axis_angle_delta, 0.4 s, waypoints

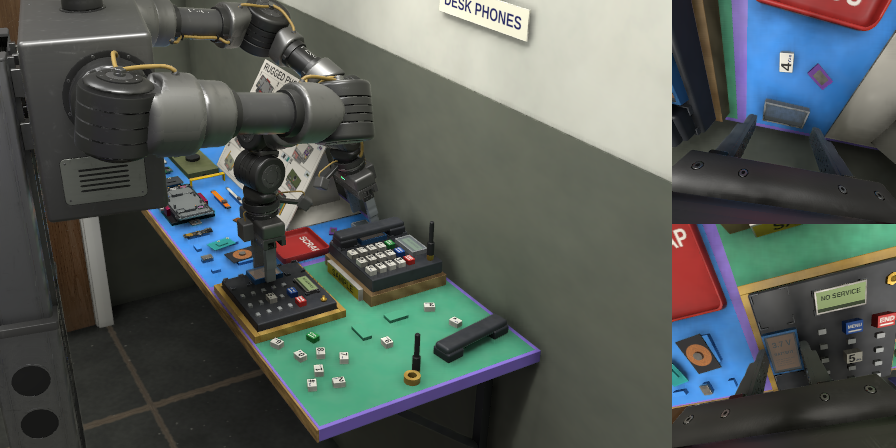R 321 59 46, 0 0 -100, 20 -98 0, 43. L 586 233 44, 28 5 -96, -18 98 0, 74. Base. Camera 28 -1367 881, 26 85 -45, 96 -30 0

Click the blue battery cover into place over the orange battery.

right position: 0.0 0.0 -0.3; rotation: -0.85 0.01 -0.53 0.1; gripper: 3.3
left position: 0.1 0.0 -0.1; rotation: -0.31 0.95 -0.08 0.1
base: 0.0 0.0 0.0
